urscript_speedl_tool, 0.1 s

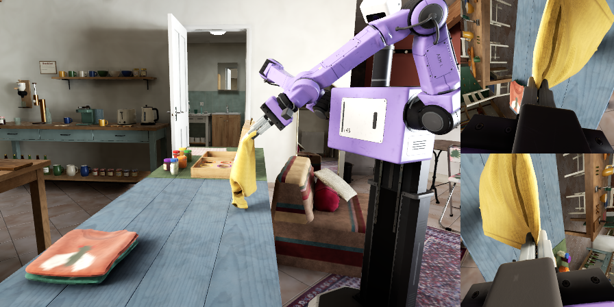R 90 116 1090, -74 67 -5, -67 -74 8, 8. L 73 116 956, -71 67 23, 67 74 -9, 7. Base. Camera 1197, 0 19 98, 100 0 0

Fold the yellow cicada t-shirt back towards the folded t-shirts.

speedl(in_tool([-0.007, 0.049, -0.067, 0.16, -0.13, 0.16]), a=5) # right
rq_move(238) # right
speedl(in_tool([0.023, -0.069, -0.043, -0.15, 0.14, 0.10]), a=5) # left
rq_move(241) # left
set_base([0.000, 0.000, 0.00])
